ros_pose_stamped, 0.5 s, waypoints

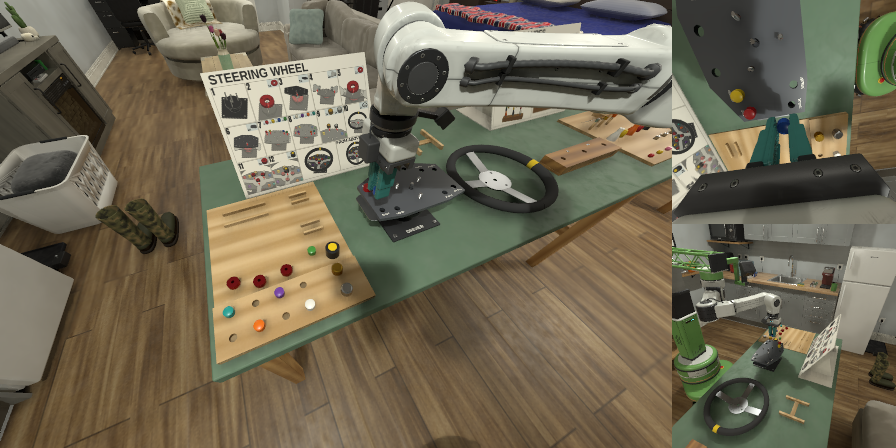R 788 -41 141, 0 0 -100, -100 0 0, 17. Base. Camera 512 166 442, 58 -24 -78, -39 -92 0
pose: {position: {x: 0.7877, y: -0.0410, z: 0.1408}, orientation: {x: -0.709, y: 0.705, z: 0.002, w: 0.000}}
gripper: {position: 0.0174}
base: {forward: 0.0000, left: 0.0000, turn_left: 0.000}

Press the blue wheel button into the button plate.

pose: {position: {x: 0.8353, y: -0.1638, z: 0.1398}, orientation: {x: -0.708, y: 0.706, z: 0.000, w: -0.001}}
gripper: {position: 0.0076}
base: {forward: -0.0001, left: 0.0000, turn_left: 0.000}
